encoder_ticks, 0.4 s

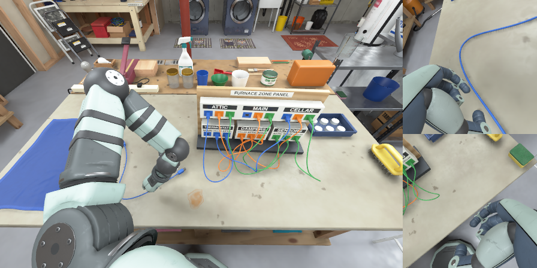R joints 152 55 37 83 74 -50 -8, 464 -332 347, -20 80 -57, 58 -38 -72, 20, tips 14 17 90, 14 62 92, 5 37 62, -8 34 56. L joints 116 41 30 135 70 3 153, 284 345 49, 36 15 -92, 86 -43 27, 20, tips 14 -17 90, 14 -61 91, 5 -37 63, -8 -34 56. Torso joints 825. Base. Head 31 49. Camera 121 40 676, 56 34 -75, 52 -86 0
3780,2671,2469,2993,2891,1481,1957,20,14,17,90,14,62,92,5,37,62,-8,34,56,3365,2514,2390,3582,2848,2082,3784,20,14,-17,90,14,-61,91,5,-37,63,-8,-34,56,825,0,0,2048,2402,2603

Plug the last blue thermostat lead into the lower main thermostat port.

3779,2673,2470,2996,2889,1484,1959,20,14,17,90,14,61,92,5,37,61,-8,34,56,3338,2385,2368,3620,2847,2187,3781,20,14,-16,90,14,-61,91,5,-37,62,-8,-34,56,827,0,0,2048,2401,2603
